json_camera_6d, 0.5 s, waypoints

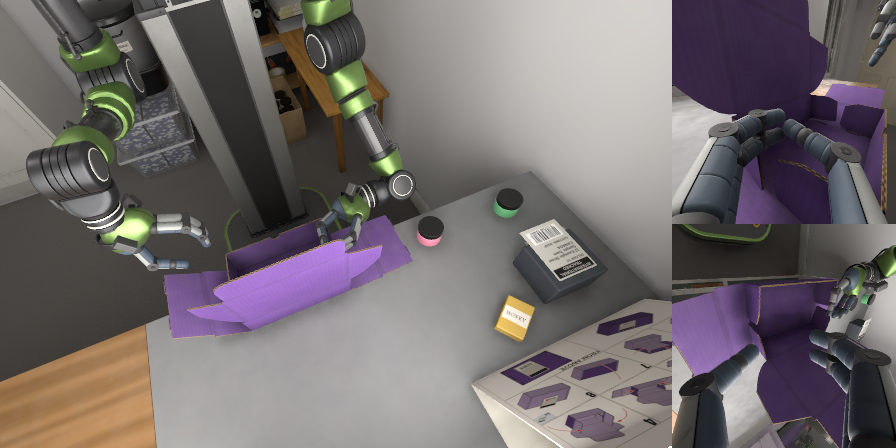R -275 51 665, 66 35 67, 66 -69 -30, 56, tips 0 -37 146, 12 36 147, -12 36 147. L -16 48 770, -45 74 -49, -88 -31 35, 0, tips 0 7 142, 12 -8 144, -12 -6 144. Base. Camera 753, -8 -55 -83
{"right": {"position": [-0.275, 0.051, 0.665], "rotation": [-0.355, -0.636, 0.685, 0.662, -0.689, -0.296], "gripper": 0.056, "thumb": [0.000, -0.037, 0.146], "index": [0.012, 0.036, 0.147], "middle": [-0.012, 0.036, 0.147]}, "left": {"position": [-0.016, 0.048, 0.770], "rotation": [-0.114, -0.594, -0.796, -0.883, -0.307, 0.355], "gripper": 0.000, "thumb": [0.000, 0.007, 0.142], "index": [0.012, -0.008, 0.144], "middle": [-0.012, -0.006, 0.144]}, "base": [0.000, 0.000, 0.000]}

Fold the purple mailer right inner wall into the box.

{"right": {"position": [-0.382, 0.147, 0.705], "rotation": [-0.364, -0.658, 0.659, 0.306, -0.753, -0.582], "gripper": 0.055, "thumb": [0.000, -0.037, 0.146], "index": [0.012, 0.036, 0.146], "middle": [-0.012, 0.035, 0.147]}, "left": {"position": [-0.013, 0.051, 0.769], "rotation": [-0.114, -0.608, -0.786, -0.902, -0.269, 0.338], "gripper": 0.005, "thumb": [0.000, 0.011, 0.145], "index": [0.012, -0.010, 0.146], "middle": [-0.012, -0.011, 0.146]}, "base": [0.000, 0.000, 0.000]}
